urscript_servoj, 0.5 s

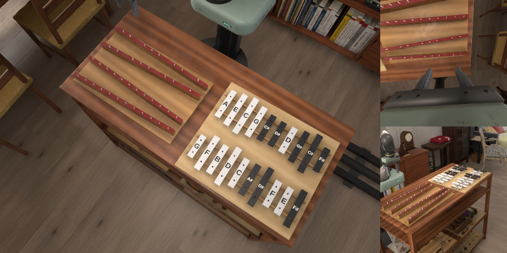R joints 13 6 -2 108 0 66 -15, 449 -109 1111, 0 0 -100, 0 -100 0, 58. Torso joints 521. Base. Camera 900 503 1942, -26 -21 -94, -59 81 -2
servoj([0.2323, 0.1092, -0.0306, 1.8775, 0.0034, 1.1545, -0.2646])
rq_move(120)
set_torso([0.521])
set_base([0.000, 0.000, 0.0000])

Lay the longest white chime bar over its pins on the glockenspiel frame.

servoj([0.1046, 0.0686, 0.0610, 1.9947, 0.0005, 1.0471, -0.0517])
rq_move(173)
